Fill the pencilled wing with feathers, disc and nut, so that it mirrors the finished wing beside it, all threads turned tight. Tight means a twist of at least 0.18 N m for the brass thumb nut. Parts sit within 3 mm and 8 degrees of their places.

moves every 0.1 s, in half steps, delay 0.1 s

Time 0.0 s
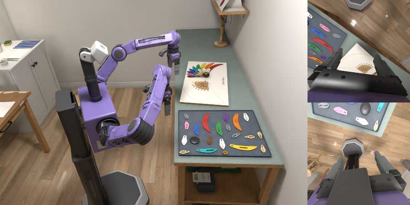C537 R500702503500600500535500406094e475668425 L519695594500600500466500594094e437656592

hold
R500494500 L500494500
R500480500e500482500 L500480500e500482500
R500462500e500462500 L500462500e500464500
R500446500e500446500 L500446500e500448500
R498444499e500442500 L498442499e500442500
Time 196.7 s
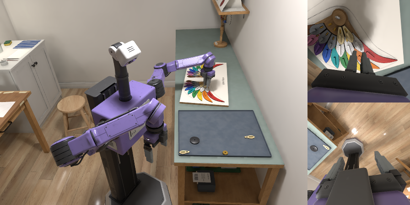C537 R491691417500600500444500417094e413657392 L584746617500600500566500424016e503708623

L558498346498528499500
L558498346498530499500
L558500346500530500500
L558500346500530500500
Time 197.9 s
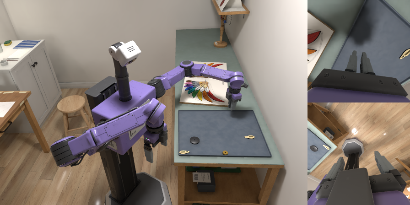C537 R491691417500600500444500417094e413657392 L610746545499600500524501403016e547694596

L558502344498528499500
L556508349498528499500
L553514359499526497500
L547522376499524497500
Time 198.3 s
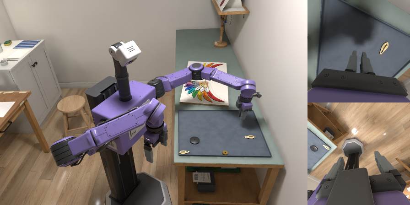C537 R491691417500600500444500417094e413657392 L619746522499600500509501400016e558692575

L540530395499520497500
L531538419498516499500
L524544443498512499500
L515540465
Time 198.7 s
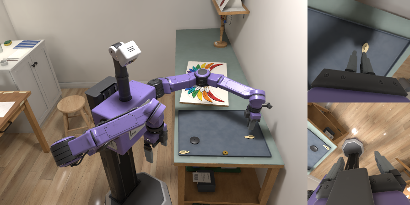C537 R491691417500600500444500417094e413657392 L625751505499600500498500400016e562694559

L509534482
hold
hold
hold
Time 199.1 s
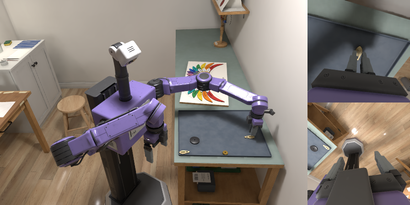C537 R491691417500600500444500417094e413657392 L626756502500600500496500400016e562696556

L500502500
hold
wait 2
L500512500
L499522502
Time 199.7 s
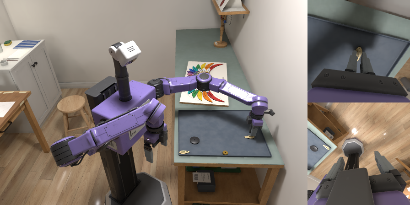C537 R491691417500600500444500417094e413657392 L626756502500600500496500400016e562696556

L500528500
L500526500
L500520500
L500518500
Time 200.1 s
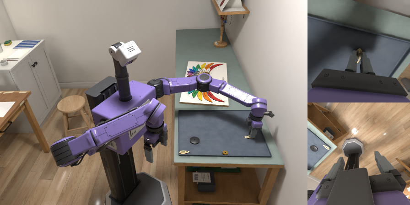C537 R491691417500600500444500417094e413657392 L627760502500600500496500400016e562698556

hold
L500508500
hold
hold
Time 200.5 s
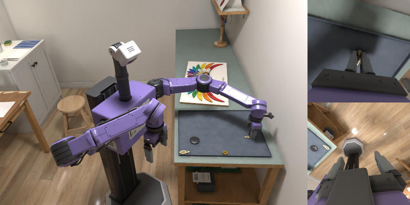C537 R491691417500600500444500417094e413657392 L627762502500600500496500400016e562698556

L500502500500500500484
hold
hold
hold
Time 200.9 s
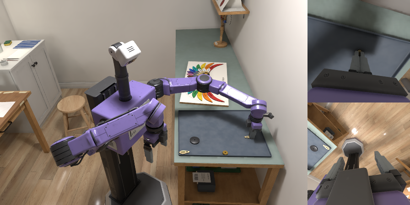C537 R490691417500600500444500417094e413657392 L626762502500600500496500400005e562698556

L500498500
L500480500
L497456505500496500500
L490428526500480500500
L477412556500460500500
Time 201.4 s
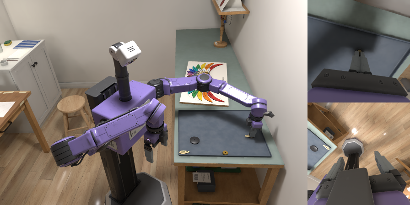C537 R491691417500600500444500417094e413657392 L626757503500600500499500400005e562696557

L463418593500436500500
L452438621500416500500
L443462639499404502500
L439482648501396503500
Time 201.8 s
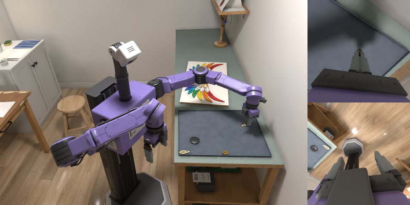C537 R491691417500600500444500417094e413657392 L619745522501600499543499410005e558692576

L438492650501394503500
L437498652501392503500
L439500653501392503500
L439502653499392502500
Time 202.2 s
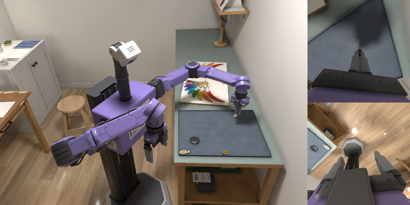C537 R491691417500600500444500417094e413657392 L611745542501600500581499441005e547695597

L439502653499392502500
L437502652501392503500
L437500652501392503500
L437500652501392503500e396534567
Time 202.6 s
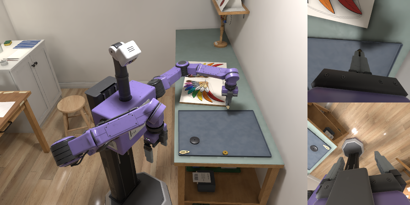C537 R491691417500600500444500417094e413657392 L601745569500600499600500502005e532701611

L440500651502392501500e394532557
L439500653502394501500
L439500653502394501500
L438500654501392503500
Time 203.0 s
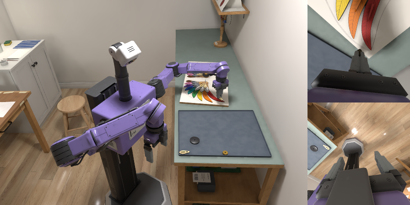C537 R491691417500600500444500417094e413657392 L592745592501600499584500555005e516707619

L438500654501392503500
L438502654501392503500
L439502653502392501500
L439502653502392501500
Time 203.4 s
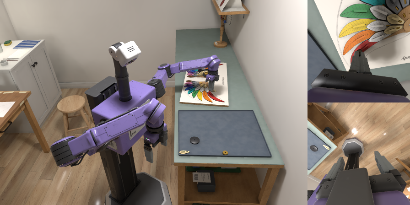C537 R491691417500600500444500417094e413657392 L584745612500600499547501588005e503711623

L441504647502396501500
L443510639502402501500
L448518624500412500500
L456526608500424500500
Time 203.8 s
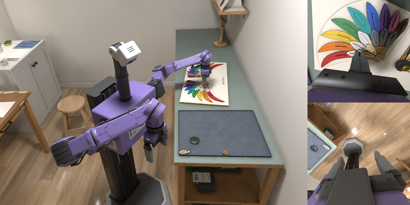C537 R491691417500600500444500417094e413657392 L575746634500600500495500600005e495714623

L466534584500442500500
L475540561502458501500e486516497
L484540537502474501500
L491532518
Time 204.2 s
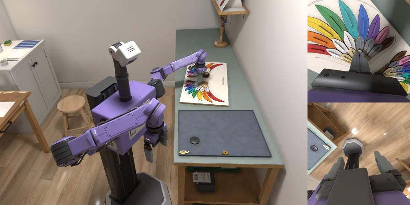C537 R491691417500600500444500417094e413657392 L571752646500600500467500595005e493717623

L497520505
L499512502
hold
hold
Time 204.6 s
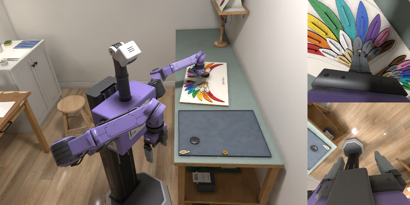C537 R491691417500600500444500417094e413657392 L571754646500600500466500594005e492718622

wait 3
L500502500
L498508499
L498510499
L498512499
